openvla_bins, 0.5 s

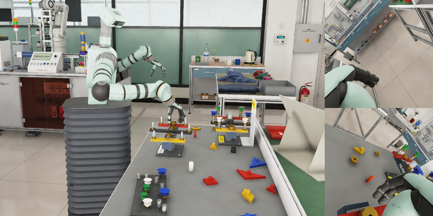R 70 69 1748, -1 97 23, 85 -12 52, 47, tips 16 5 105, 20 65 105, 5 64 105. L -32 -243 2528, -1 97 23, -100 -2 3, 81, tips 13 10 103, 18 -89 104, 3 -90 105. Base. Camera 1382, 1 -97 -23

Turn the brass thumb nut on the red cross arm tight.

128 128 128 128 128 128 90 125 137 127 128 128 128 128 128 128 128 128 128 128 128 128 255 128 128 128 128 128 128 128 128 128 128 128 128
